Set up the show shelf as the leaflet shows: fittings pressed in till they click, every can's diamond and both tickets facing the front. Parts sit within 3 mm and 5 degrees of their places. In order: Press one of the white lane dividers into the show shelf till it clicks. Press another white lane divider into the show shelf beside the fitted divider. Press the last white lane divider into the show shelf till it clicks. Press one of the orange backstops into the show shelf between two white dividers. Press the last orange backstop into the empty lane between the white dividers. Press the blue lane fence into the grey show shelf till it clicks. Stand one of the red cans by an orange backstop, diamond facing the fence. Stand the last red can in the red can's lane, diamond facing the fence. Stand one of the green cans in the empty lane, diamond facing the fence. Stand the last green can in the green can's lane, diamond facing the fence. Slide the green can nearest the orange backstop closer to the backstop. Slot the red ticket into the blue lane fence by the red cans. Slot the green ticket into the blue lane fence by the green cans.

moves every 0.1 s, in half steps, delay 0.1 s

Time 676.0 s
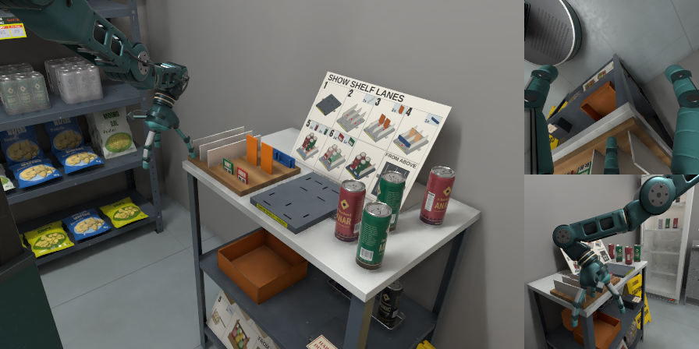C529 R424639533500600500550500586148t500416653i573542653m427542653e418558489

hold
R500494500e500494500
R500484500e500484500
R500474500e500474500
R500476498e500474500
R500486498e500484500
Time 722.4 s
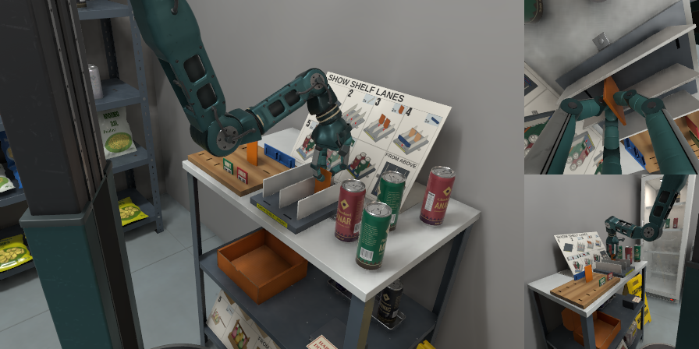C529 R539628481495600504407494536000t500495650i509505652m495503651e474584448

R500500500500500498500t500512490i476486480m520488482
R500498500t500490500i501501497m495503498
R500496500t500482502i511507500m484509501
R500482500t500481503i513507501m482510503
R500468500i512507501m485509503
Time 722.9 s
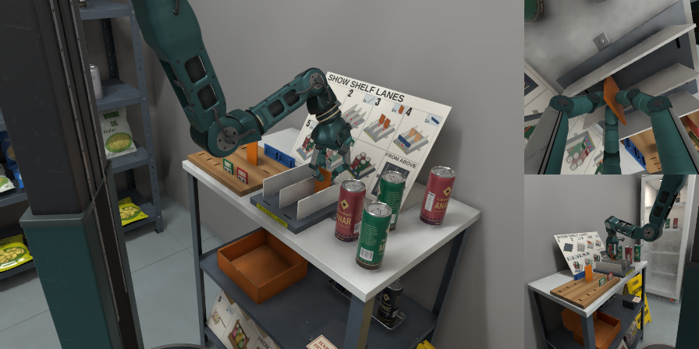C529 R539627481496600504407494536017t500482651i515509651m487508650e473584447

R496458504t500497501i504503501m495503502
R493452511
R480452527498500500500i498499500m502499500
R463458547
R446468568498500498500
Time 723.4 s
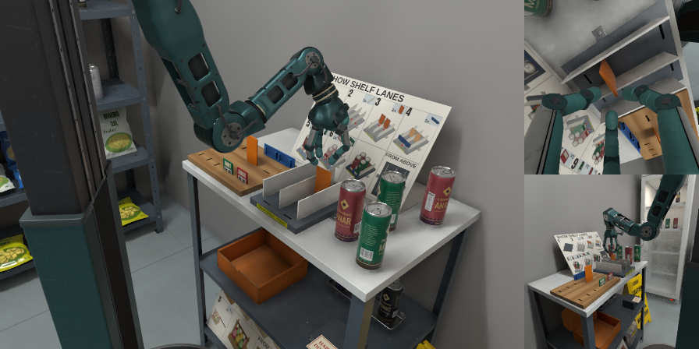C529 R537616484496600504407495536034t500475653i522513653m478513653e475583450

R435480582
R430492589498498498500
R428502589
R421508583498500500500
R419508580498500498500
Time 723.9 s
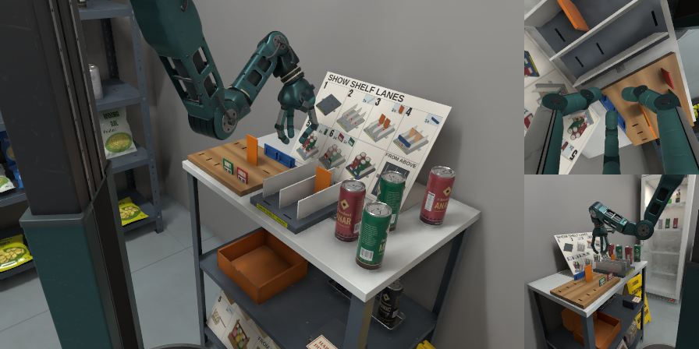C529 R517612508498600501407498536033t500475653i521512652m479512653e471581461

R417510578
R419512574
R428514565500500500500
R441518554
R460522537500500500500
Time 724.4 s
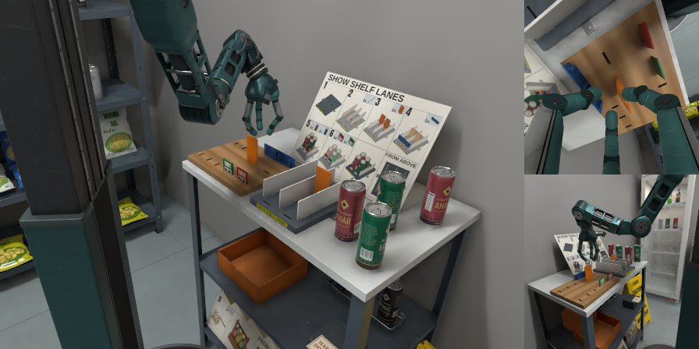C529 R496615528500600500407500536033t500475653i521512652m479512653e463577472

R479522519
R493514509
R498504502
hold
hold
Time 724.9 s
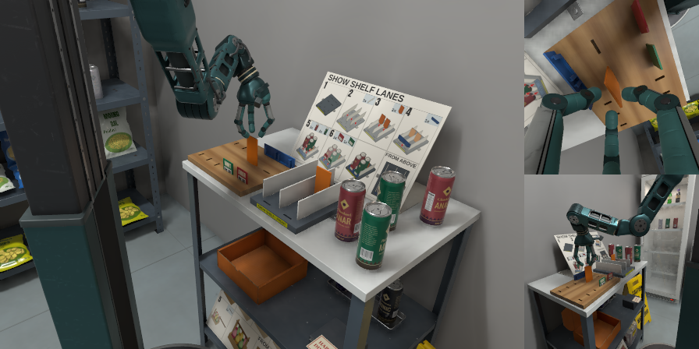C529 R492619532500600500407500536033t500475653i521512652m479512653e461576476

R500514498t500504500i498499500m503498500
R502528498t500506500i496498500m505497500
R502532498t500506500i496498500
R502530500t500506500i496498500m505497500
R500522500t500506500i496498500m505497500
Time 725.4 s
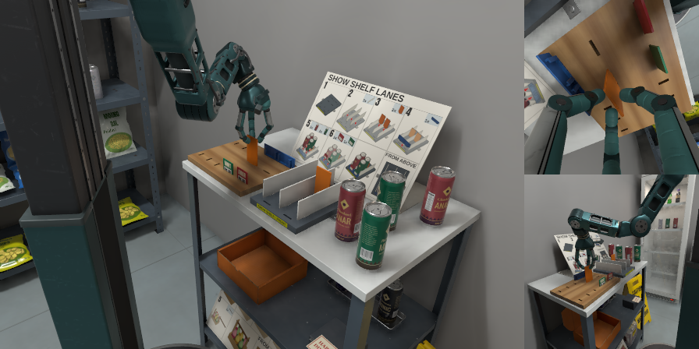C529 R492624532500600500407500536023t500481653i518510652m483510653e461576475

R500512498t500506500i496498500m505497500
Rt500506500i496498500m505497500
Rt500506500i496498500m505497500
R500500500t500506499i496498500m505497499
Rt500506499i496497500m505497499
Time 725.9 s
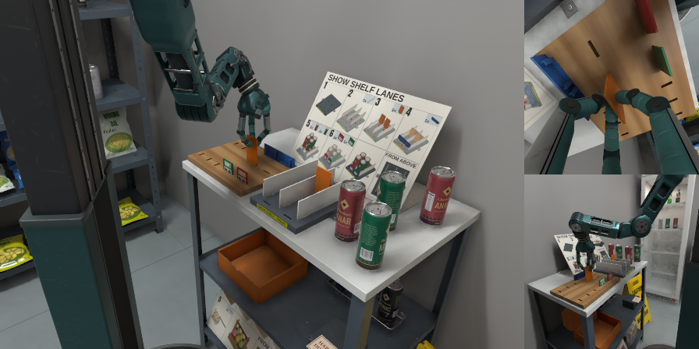C529 R492627531500600500407500536008t500490653i513508653m489506653e461577474

Rt500501500i499500500m505497500
R500498500t500507496i491495495m509495495
R500484500t500522485i472484479m526485478
R502468498502500500500t500534473i460477460m538478458
R509452491508500497500t500536469i458475453m541477451
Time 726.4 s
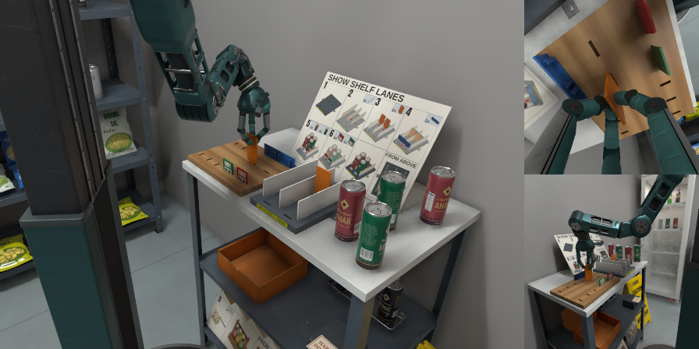C529 R492624532500600500407500536000t500494652i510506652m494503652e461577474

R520444477512500493500m540477452
R541444455510500493500i459476455
R562450434
R575460423
R583472418496500500500
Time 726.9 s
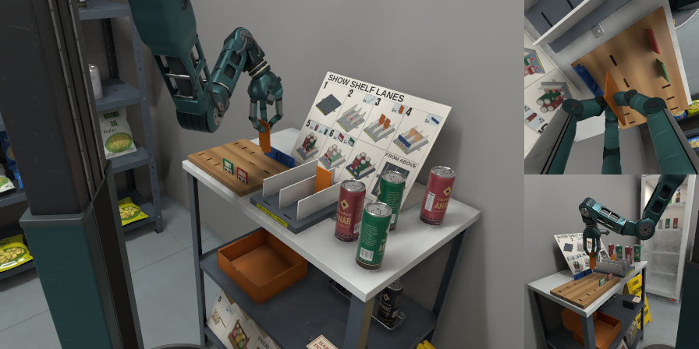C529 R503610520504600507407501536000t500495651i510506651m495503651e463580467

R585484416488500505500
R583490418485500509500
R573496427488500507500
R560502440
R539512457498500500500
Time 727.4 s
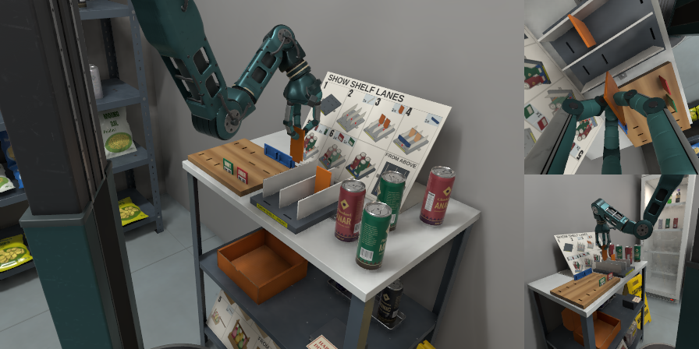C529 R524607499498600499407499536000t500495651i510506651m495503651e473581460

R520520477
R507514491
hold
hold
hold
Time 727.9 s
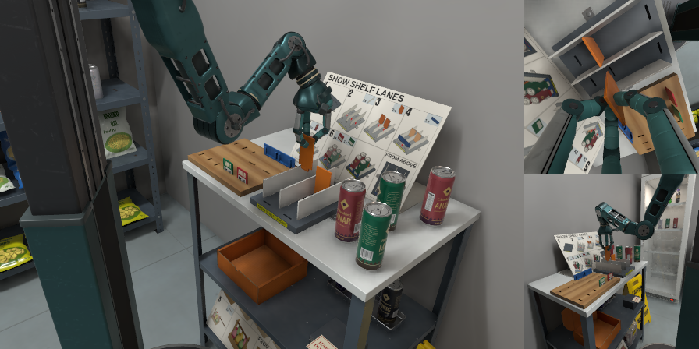C529 R529610494498600498407499536000t500495651i510506651m495503651e474581457

hold
R500508496502500500500
R502518494506498500500
R502530496
R500536498
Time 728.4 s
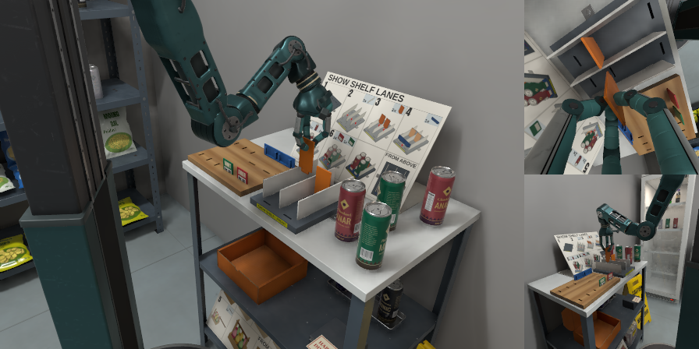C529 R529613493498600501406498535000t500495651i510506651m495503651e473582455

R500540498
R500540500
R500532500
R500522500
R500514500
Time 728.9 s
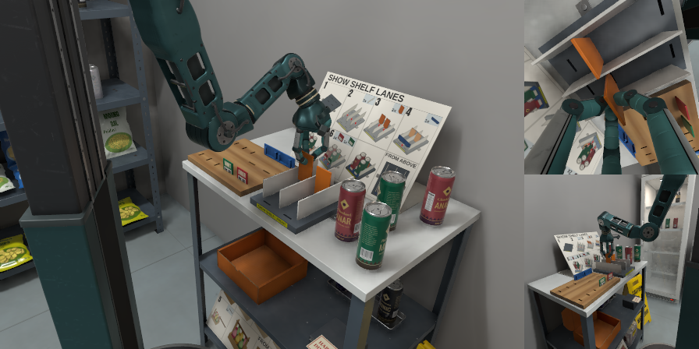C529 R529622493498600501406498535000t500495651i510506651m495503651e471584453

R500508500
R500506500
R500508500
R500514500
R500518500
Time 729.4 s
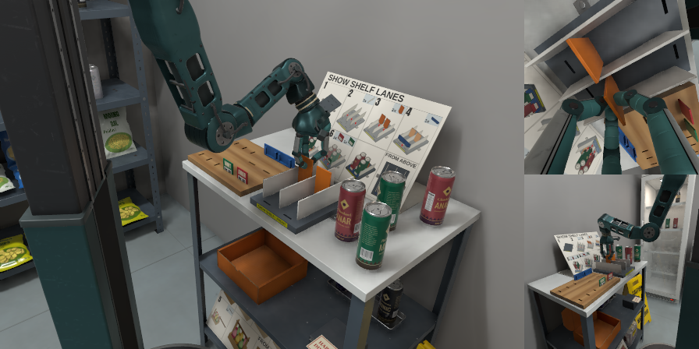C529 R529625493498600501406498535000t500495651i510506651m495503651e470584452

R500518500
R500518498
R498516498m540477453
hold
hold
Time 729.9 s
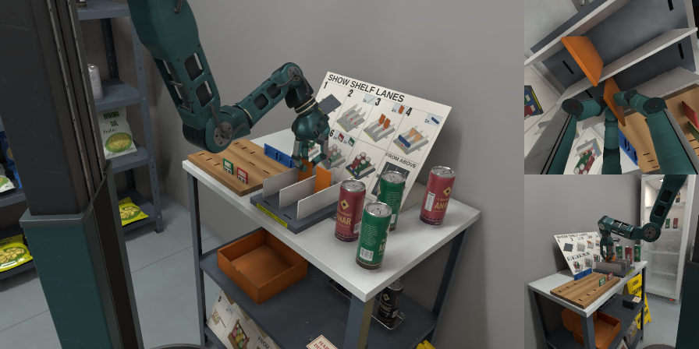C529 R529628494499600502406499535000t500495651i509505651m495503651e470584452

R500508498t500528479i466480469m533481467
R500502500500500500500t500510494i486492492m513492491
R500500500t500499500i500500501m500500501
R500496498t500499500i501500500m499500500
R500486498t500499499i501500499m499501499
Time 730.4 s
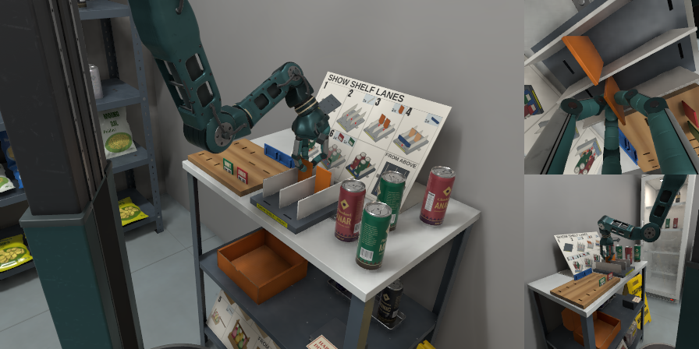C529 R529627494499600501406499535002t500493652i511507652m493504652e470584452

R498472500t500499499i501500499m499501499
R496458506t500494499i504502499m495503499
R493452516t500486500i510506500m488507500
R485462539t500482501i513508501m485509501
R474478564t500488501i509505501m489506501
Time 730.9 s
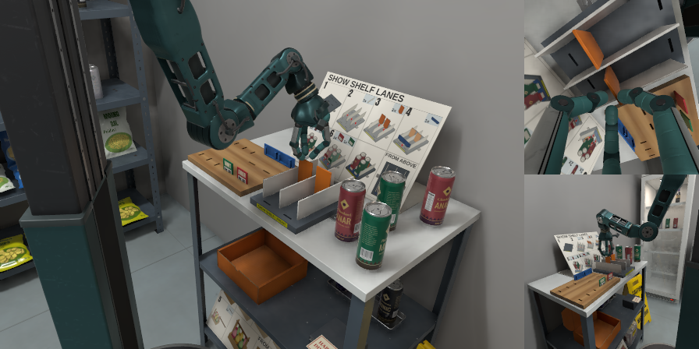C529 R528618496499600502406499535021t500482651i518510652m485509651e471583454

R466494588498500500500i503502501
R461508603
R459520607
R459526605500502500500
R462532593
